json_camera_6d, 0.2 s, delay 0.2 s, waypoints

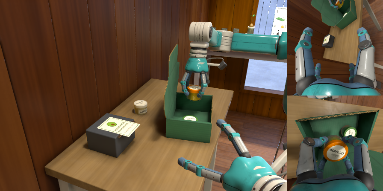R 184 -12 891, -6 97 24, -91 5 -41, 48, tips 0 -33 122, 31 0 123, 0 28 122, -30 0 123. L 143 127 469, -26 -11 96, 96 4 27, 126, tips 0 73 123, 73 0 123, 0 -73 123, -73 0 123. Base. Camera 486, -2 -91 -42
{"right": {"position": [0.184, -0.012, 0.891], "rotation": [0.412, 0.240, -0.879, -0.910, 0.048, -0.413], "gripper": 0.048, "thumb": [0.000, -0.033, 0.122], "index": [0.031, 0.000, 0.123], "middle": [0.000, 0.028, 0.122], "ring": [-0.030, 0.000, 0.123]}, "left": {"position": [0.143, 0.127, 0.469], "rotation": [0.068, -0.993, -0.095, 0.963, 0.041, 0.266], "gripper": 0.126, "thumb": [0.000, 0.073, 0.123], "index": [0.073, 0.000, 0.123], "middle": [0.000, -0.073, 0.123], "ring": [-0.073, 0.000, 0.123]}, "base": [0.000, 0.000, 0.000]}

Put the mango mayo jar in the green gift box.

{"right": {"position": [0.185, 0.006, 0.898], "rotation": [0.410, 0.236, -0.881, -0.911, 0.055, -0.409], "gripper": 0.033, "thumb": [0.000, -0.016, 0.117], "index": [0.006, 0.000, 0.113], "middle": [0.000, 0.005, 0.113], "ring": [-0.006, 0.000, 0.113]}, "left": {"position": [0.144, 0.127, 0.469], "rotation": [0.069, -0.993, -0.096, 0.963, 0.041, 0.267], "gripper": 0.126, "thumb": [0.000, 0.073, 0.123], "index": [0.073, 0.000, 0.123], "middle": [0.000, -0.073, 0.123], "ring": [-0.073, 0.000, 0.123]}, "base": [-0.001, 0.000, 0.000]}
